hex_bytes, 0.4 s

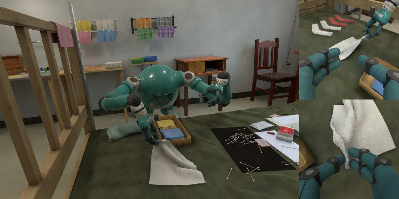R 0 472 733, 40 90 -19, -41 -1 -91, 2, tips 0 -13 146, 12 6 147, -12 6 147. L 283 326 859, -64 42 -64, -71 -1 71, 30, tips 0 24 145, 12 -23 146, -12 -23 146. Base. Camera 597, -2 32 95, 100 6 0

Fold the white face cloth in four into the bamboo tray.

8B1809682800800800FFF8008008008008008008008008007F77FE809800800800C2A800800800800800800800800800800800800
